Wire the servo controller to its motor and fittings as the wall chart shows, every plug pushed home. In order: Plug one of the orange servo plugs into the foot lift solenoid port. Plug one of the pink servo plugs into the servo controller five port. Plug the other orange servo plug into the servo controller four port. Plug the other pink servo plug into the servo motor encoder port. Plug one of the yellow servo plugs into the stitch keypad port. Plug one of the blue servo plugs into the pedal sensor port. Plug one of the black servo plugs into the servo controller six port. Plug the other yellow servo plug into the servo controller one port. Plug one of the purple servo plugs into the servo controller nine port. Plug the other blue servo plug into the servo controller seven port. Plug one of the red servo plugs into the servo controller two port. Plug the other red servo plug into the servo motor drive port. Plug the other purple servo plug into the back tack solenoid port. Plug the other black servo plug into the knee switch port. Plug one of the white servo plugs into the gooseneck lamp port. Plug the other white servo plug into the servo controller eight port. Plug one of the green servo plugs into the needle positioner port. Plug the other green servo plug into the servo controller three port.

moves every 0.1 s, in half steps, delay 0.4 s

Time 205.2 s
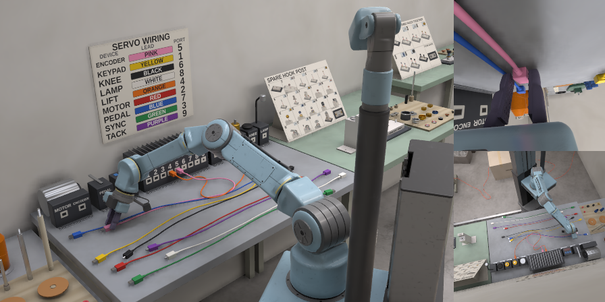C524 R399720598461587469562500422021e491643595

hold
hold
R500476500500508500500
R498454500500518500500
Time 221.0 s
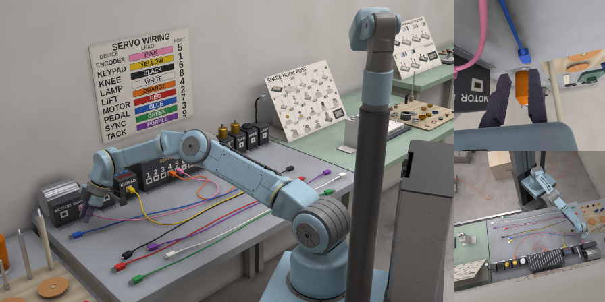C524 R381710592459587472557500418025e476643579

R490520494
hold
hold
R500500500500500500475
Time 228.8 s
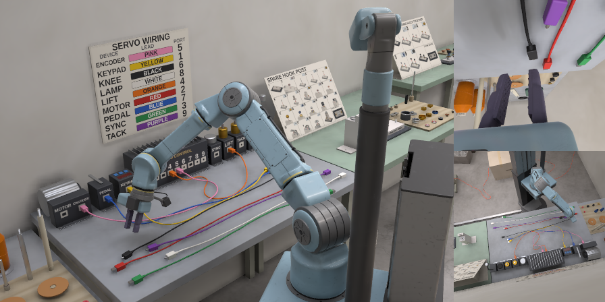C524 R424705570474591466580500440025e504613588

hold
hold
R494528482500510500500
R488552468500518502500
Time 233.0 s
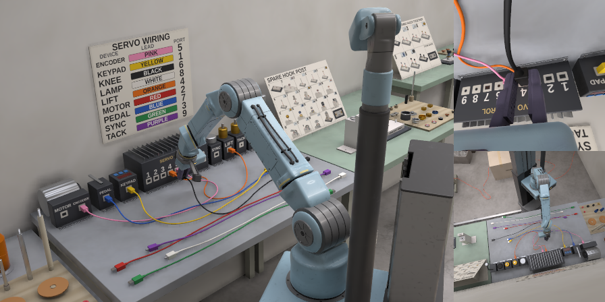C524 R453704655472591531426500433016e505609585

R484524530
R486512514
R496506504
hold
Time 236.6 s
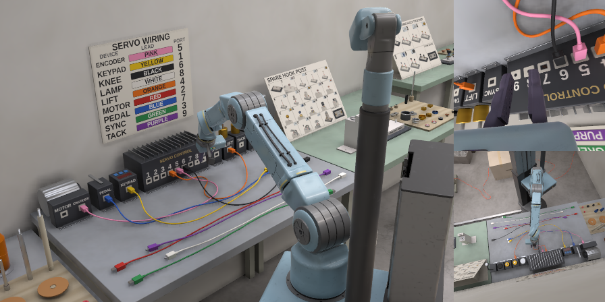C524 R469702683480591536412499452021e510621597

R606502521500562500500
R608504523502560500500
R604514525500552498500
R596522526500544498500
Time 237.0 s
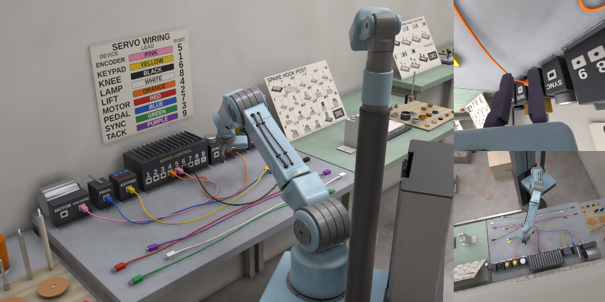C524 R495702688500591542400499501021e510619596

R568534524500532500500
R534538520500518500500
R514524512
hold
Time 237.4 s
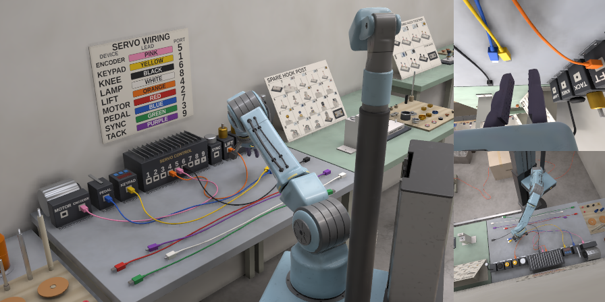C524 R518703693518591538410500544021e511624599

hold
R498502500
R500506502500498500500
R512526520496484502500
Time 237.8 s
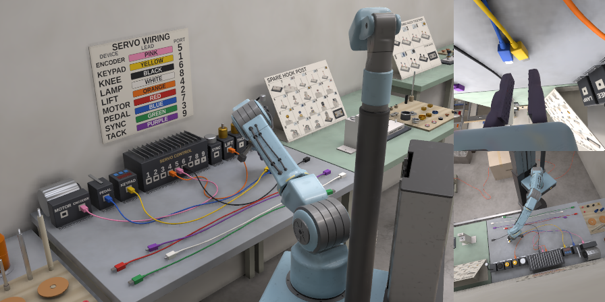C524 R528710697524591534419500558021e513632604

R522548536492470504500
R522554534494476504500
R510544520498488502500
R498524500
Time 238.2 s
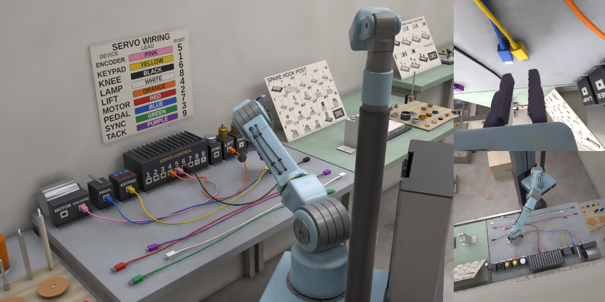C524 R528710697524591535418500558021e513633604

R494508484
R488498476
R488500476
R488498476
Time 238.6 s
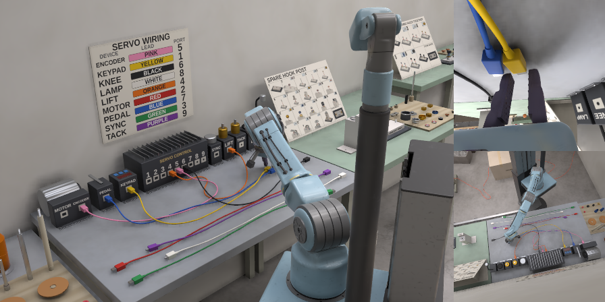C524 R532720704517593534410500544021e522641611

R490498478500500500479
R494500486
hold
R500500498
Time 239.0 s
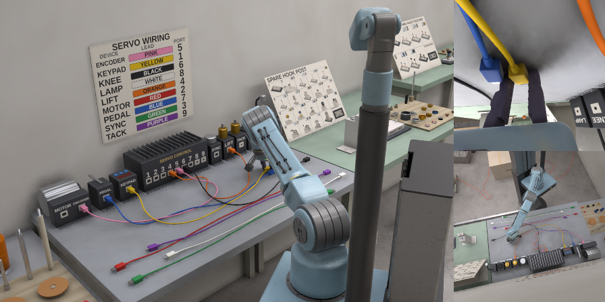C524 R530721699516593534410500544021e520638609

hold
hold
hold
hold
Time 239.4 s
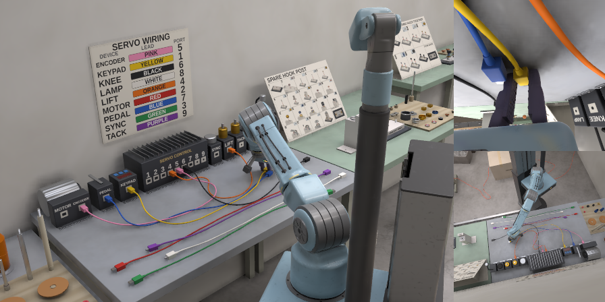C524 R528721696516592534410500544016e518635607

hold
R500500502
hold
hold
hold
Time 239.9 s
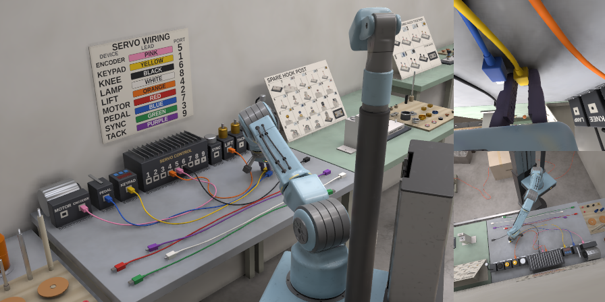C524 R528721696516593534410500544016e518634607

R500500502500500500510
R498500502500500500505
hold
R498500500
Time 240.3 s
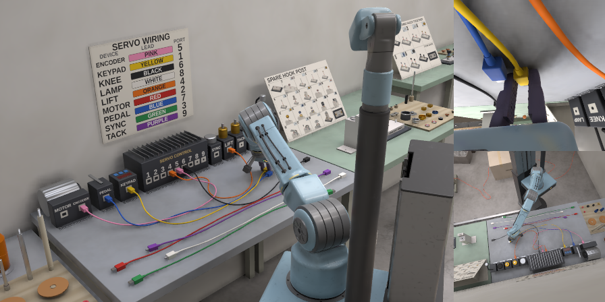C524 R528721696516593534410500544016e518635607

R496498496
R496496492502500498500
R498496492
hold
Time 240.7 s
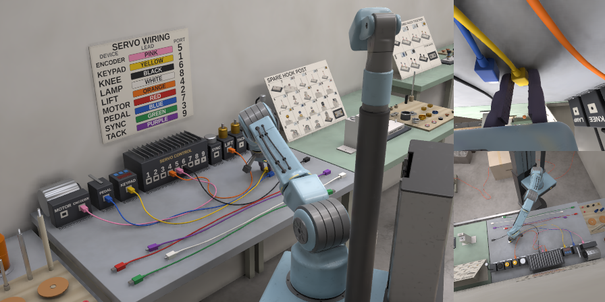C524 R528721697516593534410500544021e518635607

R502500500
R502500500500500500479
R500500500
hold
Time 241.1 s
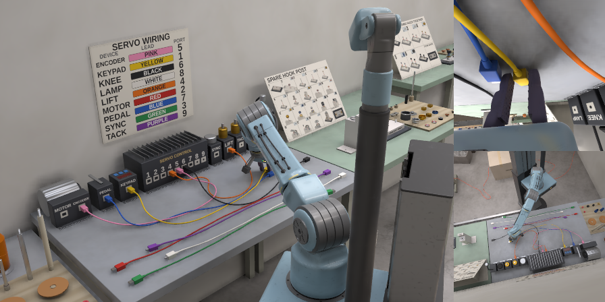C524 R527720695517592535410500544021e516634606

hold
hold
hold
hold
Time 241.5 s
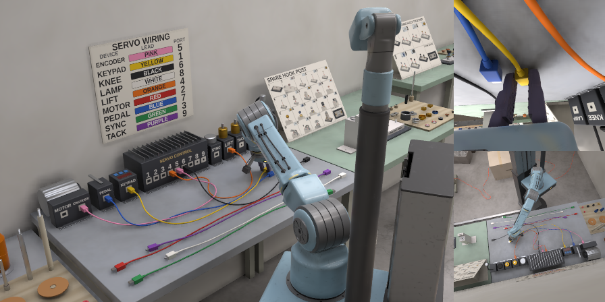C524 R528720695517592535410500544016e517634606

hold
R498470500500496500500
R492440496500492500500
R468424482502480500500
R436434466500468500500
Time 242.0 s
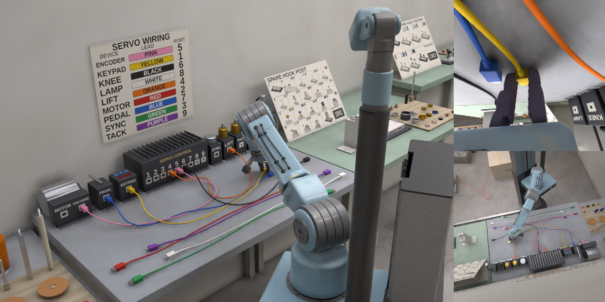C524 R528720695517592535410500544016e517634606

R412456456500460498500
R400480451502456498500
R392496447502452500500
R392500445502448500500
